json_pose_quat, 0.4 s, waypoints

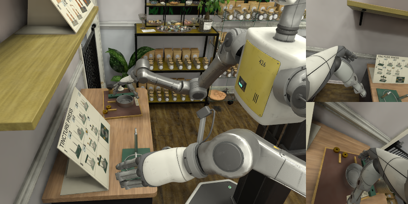R 582 -502 845, -1 0 -100, 88 -48 -1, 104, tips 7 -23 127, 25 123 128, 7 124 129, -11 122 126. L 563 311 1164, 16 -65 -74, -97 -24 0, 104, tips 9 10 133, 25 -112 135, 6 -113 135, -11 -113 131. Base. Camera 611 691 1600, -14 -82 -56, -99 15 2
{"right": {"position": [0.582, -0.502, 0.845], "rotation": [0.001, -0.860, -0.511, 0.004], "gripper": 0.104, "thumb": [0.007, -0.023, 0.127], "index": [0.025, 0.123, 0.128], "middle": [0.007, 0.124, 0.129], "ring": [-0.011, 0.122, 0.126]}, "left": {"position": [0.563, 0.311, 1.164], "rotation": [0.221, 0.735, -0.575, 0.284], "gripper": 0.104, "thumb": [0.009, 0.010, 0.133], "index": [0.025, -0.112, 0.135], "middle": [0.006, -0.113, 0.135], "ring": [-0.011, -0.113, 0.131]}, "base": [0.000, 0.000, 0.000]}

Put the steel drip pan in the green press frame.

{"right": {"position": [0.581, -0.513, 0.838], "rotation": [0.002, -0.740, -0.672, 0.000], "thumb": [0.007, 0.001, 0.133], "index": [0.024, 0.109, 0.134], "middle": [0.007, 0.115, 0.131], "ring": [-0.011, 0.121, 0.126]}, "left": {"middle": [0.007, -0.113, 0.135]}}
